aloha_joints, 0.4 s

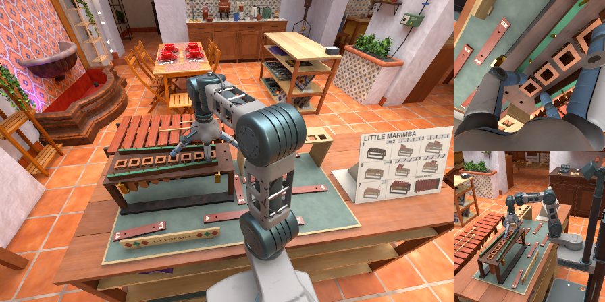R joints -6 -17 4 98 0 78 23, 542 152 229, 0 0 -100, 100 0 0, 46, tips 0 -19 154, 126 0 136, 0 46 157, -126 0 136. Torso joints 585. Base. Head -8 43. Camera 22 152 723, 73 -10 -68, -14 -99 0
[-0.106, -0.298, 0.078, 1.706, 0.007, 1.355, 0.395, 0.29, 0.000, -0.019, 0.154, 0.126, 0.000, 0.136, 0.000, 0.046, 0.157, -0.126, 0.000, 0.136, 0.585, 0.000, 0.000, 0.000, -0.138, 0.749]

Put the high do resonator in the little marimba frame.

[-0.106, -0.298, 0.077, 1.710, 0.006, 1.354, 0.395, 0.21, 0.000, -0.008, 0.158, 0.126, 0.000, 0.136, 0.000, 0.045, 0.158, -0.126, 0.000, 0.136, 0.585, 0.000, 0.000, 0.000, -0.139, 0.749]
